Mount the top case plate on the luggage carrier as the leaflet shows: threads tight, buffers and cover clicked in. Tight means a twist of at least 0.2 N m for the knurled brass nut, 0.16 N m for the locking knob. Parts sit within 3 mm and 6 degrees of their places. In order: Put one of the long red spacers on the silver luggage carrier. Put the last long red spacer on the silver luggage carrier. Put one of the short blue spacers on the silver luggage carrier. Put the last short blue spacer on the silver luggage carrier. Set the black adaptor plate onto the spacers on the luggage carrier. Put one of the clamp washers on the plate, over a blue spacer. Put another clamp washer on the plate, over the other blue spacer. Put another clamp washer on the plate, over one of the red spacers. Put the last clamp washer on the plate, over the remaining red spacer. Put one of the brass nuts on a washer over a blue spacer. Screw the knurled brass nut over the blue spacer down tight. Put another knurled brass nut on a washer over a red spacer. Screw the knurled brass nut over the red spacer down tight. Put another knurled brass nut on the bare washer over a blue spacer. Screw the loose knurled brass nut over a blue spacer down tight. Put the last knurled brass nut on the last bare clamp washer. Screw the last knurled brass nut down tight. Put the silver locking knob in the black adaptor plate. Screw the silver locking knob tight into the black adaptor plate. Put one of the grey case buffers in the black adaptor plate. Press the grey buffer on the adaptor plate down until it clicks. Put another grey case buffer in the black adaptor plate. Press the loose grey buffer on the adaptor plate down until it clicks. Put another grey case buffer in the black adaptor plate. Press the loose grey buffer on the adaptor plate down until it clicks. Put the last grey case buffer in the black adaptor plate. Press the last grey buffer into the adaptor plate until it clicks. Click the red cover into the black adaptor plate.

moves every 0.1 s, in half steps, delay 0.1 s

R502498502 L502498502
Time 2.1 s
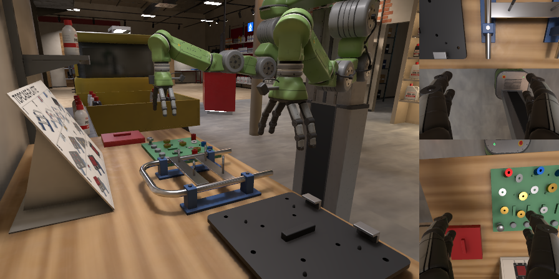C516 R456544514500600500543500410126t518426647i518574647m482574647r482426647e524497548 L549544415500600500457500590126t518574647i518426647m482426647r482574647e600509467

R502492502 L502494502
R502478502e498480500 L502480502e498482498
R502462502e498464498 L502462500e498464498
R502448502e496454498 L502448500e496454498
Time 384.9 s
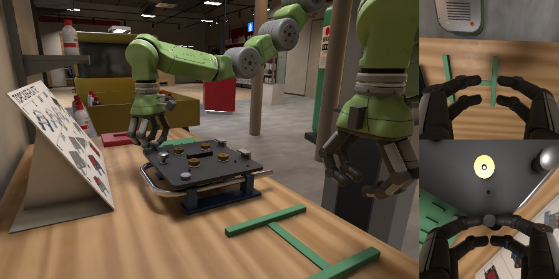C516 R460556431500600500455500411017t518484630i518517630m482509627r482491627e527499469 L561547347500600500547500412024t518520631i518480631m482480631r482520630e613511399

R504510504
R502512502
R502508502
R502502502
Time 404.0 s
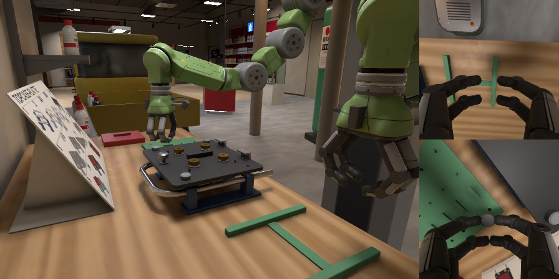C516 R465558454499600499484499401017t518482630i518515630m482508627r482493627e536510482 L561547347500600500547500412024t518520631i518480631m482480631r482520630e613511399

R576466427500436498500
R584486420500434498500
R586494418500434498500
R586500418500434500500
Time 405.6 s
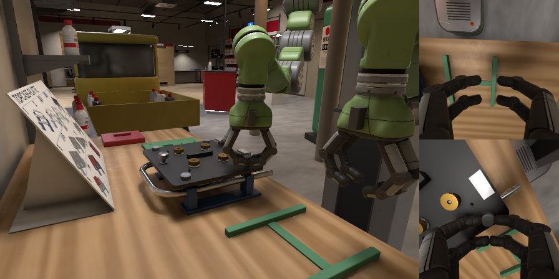C516 R524556395500600500600500492017t518483630i518516631m482507627r482494627e560510461 L561547347500600500547500412024t518520631i518480631m482480631r482520630e613511399

Rt500504499i500493497m500501501r500499501
Rt500503499m500502502r500498502
hold
Rt500504498i500494497
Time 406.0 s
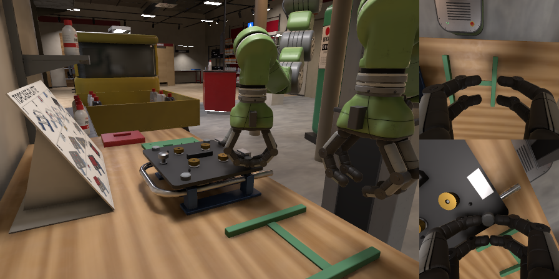C516 R524556395500600500600500491017t518482631i518515631m482508628r482492629e560510461 L561547347500600500547500412024t518520631i518480631m482480631r482520630e613511399

R500498504
R499498506
R499498506500498500500
hold
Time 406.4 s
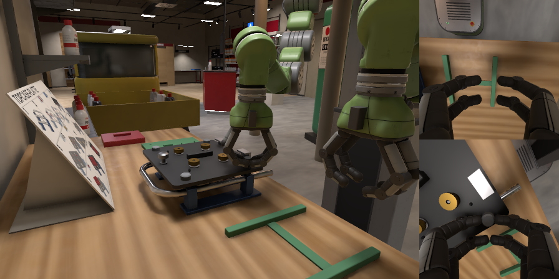C516 R524556395500600500600500491018t518482631i518516631m482509629r482492629e560510461 L561547347500600500547500412024t518520631i518480631m482480631r482520630e613511399

R502498502500500500500
hold
R502500502
R502504502
R502508502
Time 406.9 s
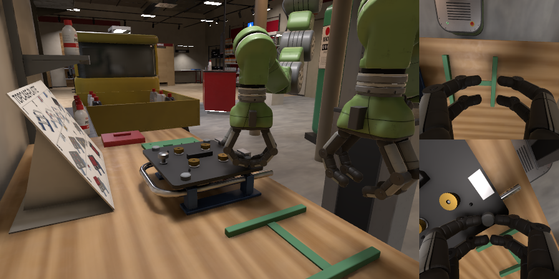C516 R524556395500600500600500492018t518482631i518516631m482509629r482492629e560510461 L561547347500600500547500412024t518520631i518480631m482480631r482520630e613511399

R502512502
R502510502
hold
hold
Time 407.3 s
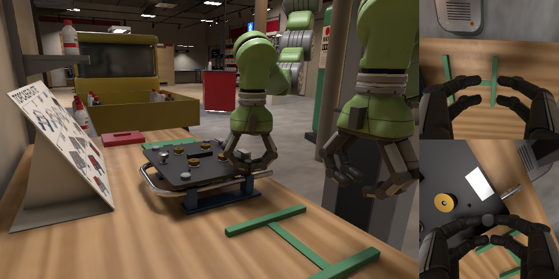C516 R524559395500600500600500492017t518482631i518516631m482509629r482492629e560511462 L561547347500600500547500412024t518520631i518480631m482480631r482520630e613511399

Rt500503499i500495498
Rt500501500i500498500
Rt500499500i500501500
Rt500499500i500501500m500502500r500498500
Rt500498499i500502499m500503500r500497500
Rt500497500i500502500m500504500r500496500
Rt500495500i500505500m500507501r500493501
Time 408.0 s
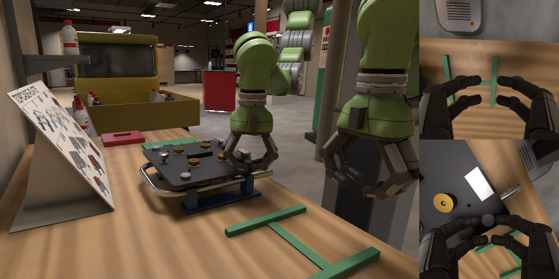C516 R524559395500600500600500492022t518480631i518517631m482511629r482490629e561511462 L561547347500600500547500412024t518520631i518480631m482480631r482520630e613511399

Rt500498500i500503500m500508501r500492501
Rt500501500r500493501
Rt500503500m500504501
R500496502i500499499
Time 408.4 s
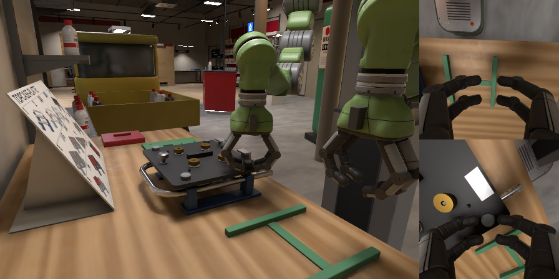C516 R524559395500600500600500492026t518478631i518521631m482519630r482481630e561511462 L561547347500600500547500412024t518520631i518480631m482480631r482520630e613511399

R500494502r500499500
R502490502r500499500
R502484504
R500482504
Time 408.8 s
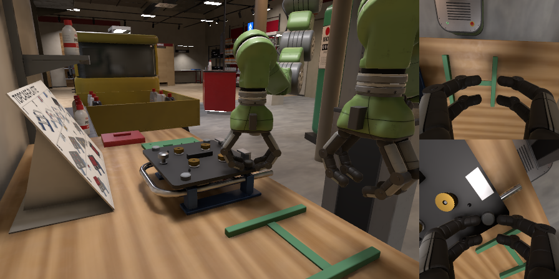C516 R524557395500600500600500492025t518480631i518520630m482519631r482480630e560510461 L561547347500600500547500412024t518520631i518480631m482480631r482520630e613511399

R500486502
hold
R500498502
hold
Rt500503500i500498500m500497500r500503500
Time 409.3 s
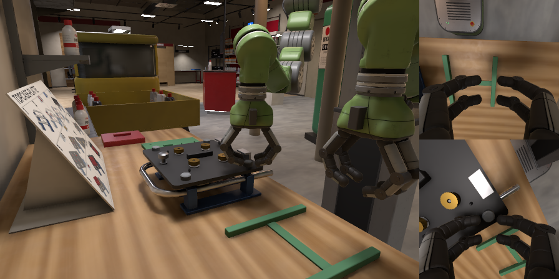C516 R524555395500600500600500492024t518480631i518520630m482519631r482480630e560509461 L561547347500600500547500412024t518520631i518480631m482480631r482520630e613511399

Rt500506500i500495500m500495500r500505500
R502500504m500495500
Rt500504500i500495500m500495500r500505500
Rt500503500i500495500m500495500r500505500
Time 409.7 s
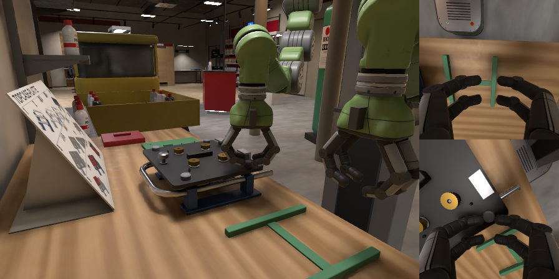C516 R524555395500600500600500492015t518485631i518516630m482515631r482484630e560510461 L561547347500600500547500412024t518520631i518480631m482480631r482520630e613511399

Ri500495500m500495500r500505500
Rt500503499i500495500m500495500r500505500
Rt500504500i500495500m500495500r500505500
Rt500504500i500495500m500495500r500505500
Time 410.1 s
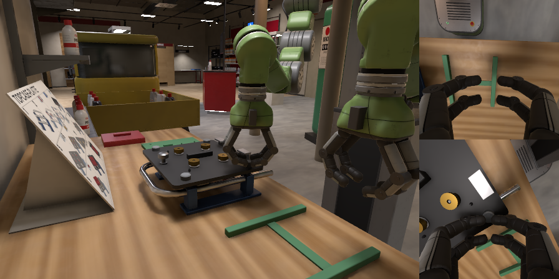C516 R524556395500600500600500492006t518488631i518510630m482509631r482490631e560510461 L561547347500600500547500412024t518520631i518480631m482480631r482520630e613511399

Rt500504500i500495500m500495500r500505500
Rt500504500i500496500
Rt500502500i500499500m500499499r500501500
R500500502t500502498i500496498m500495497r500505497
Rt500502498m500494497
R500502504
